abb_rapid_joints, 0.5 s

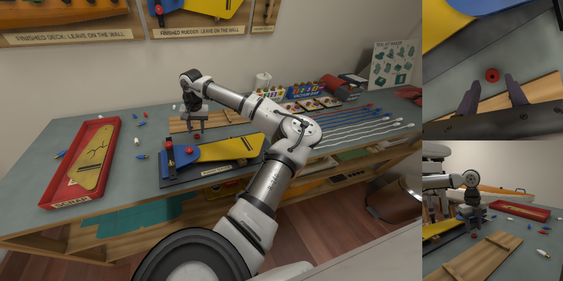R joints 62 100 -82 100 -79 96 56, 738 -99 47, 0 0 -100, 29 96 0, 44. Torso joints 539. Base. Camera 248 -23 473, 68 -20 -71, -29 -96 0
MoveAbsJ [61.9,99.8,-82.1,99.5,-79.1,96.0,56.0], vmax, fine, tool0;
g_MoveTo 44.1;
Set_torso [539.2];
Set_base [0.0,0.0,0.0];

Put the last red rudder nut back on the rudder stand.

MoveAbsJ [62.2,97.8,-84.9,100.9,-81.5,93.4,58.2], vmax, fine, tool0;
